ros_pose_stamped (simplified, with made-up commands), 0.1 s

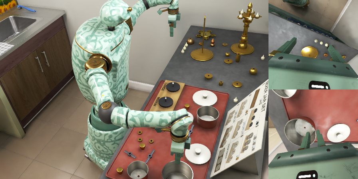R 545 -552 110, -1 -8 -100, 0 100 -8, 22. L 385 384 188, 0 0 -100, 0 100 0, 110. Base. Camera 628 -1250 1061, -25 73 -63, 96 25 -9
right_pose: {position: {x: 0.5447, y: -0.5522, z: 0.1098}, orientation: {x: -0.001, y: -0.999, z: 0.038, w: 0.004}}
right_gripper: {position: 0.0217}
left_pose: {position: {x: 0.3848, y: 0.3838, z: 0.1877}, orientation: {x: 0.001, y: -1.000, z: 0.001, w: 0.001}}
left_gripper: {position: 0.1100}
base: {forward: 0.0000, left: 0.0000, turn_left: 0.000}

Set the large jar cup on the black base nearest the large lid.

right_pose: {position: {x: 0.5464, y: -0.5512, z: 0.1072}, orientation: {x: 0.000, y: -0.999, z: 0.038, w: 0.004}}
left_pose: {position: {x: 0.3848, y: 0.3839, z: 0.1876}, orientation: {x: 0.001, y: -1.000, z: 0.001, w: 0.001}}
base: {forward: -0.0001, left: -0.0001, turn_left: 0.000}
